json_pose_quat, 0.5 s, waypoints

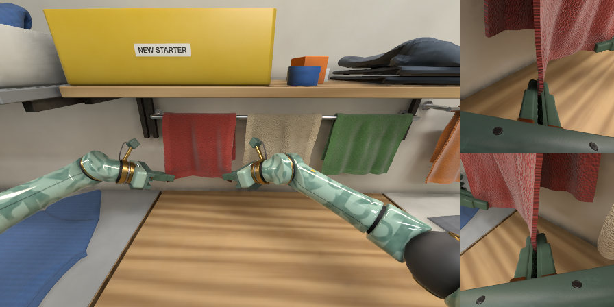R 766 9 151, 55 71 -44, 77 -63 -5, 3. L 773 202 143, 53 -72 -45, -79 -62 5, 3. Base. Head 0 24. Camera 252 0 462, 91 0 -41, 0 -100 0
{"right": {"position": [0.766, 0.009, 0.151], "rotation": [0.246, -0.771, -0.352, -0.470], "gripper": 0.003}, "left": {"position": [0.773, 0.202, 0.143], "rotation": [0.247, 0.771, -0.362, 0.462], "gripper": 0.003}, "base": [0.000, 0.000, 0.000], "head": [0.000, 0.419]}

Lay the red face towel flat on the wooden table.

{"right": {"position": [0.692, 0.004, 0.165], "rotation": [0.266, -0.782, -0.355, -0.437], "gripper": 0.000}, "left": {"position": [0.701, 0.203, 0.160], "rotation": [0.266, 0.781, -0.366, 0.430], "gripper": 0.000}}
